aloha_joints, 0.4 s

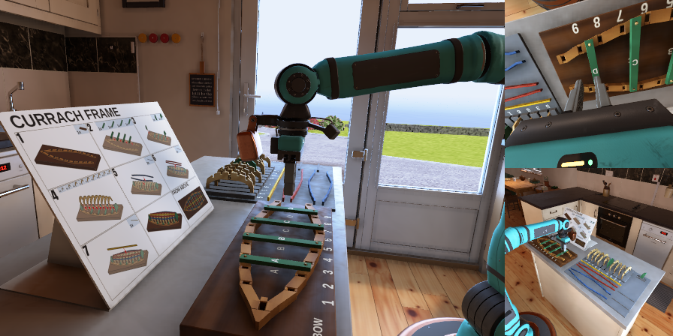R joints -10 -4 105 0 80 12, 602 94 92, 0 0 -100, 5 100 0, 21. Camera 573 828 309, 15 -96 -23, -99 -16 3
[-0.170, -0.076, 1.827, 0.004, 1.390, 0.218, 0.19]

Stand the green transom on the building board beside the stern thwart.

[-0.005, -0.016, 1.731, 0.003, 1.429, 0.053, 0.19]
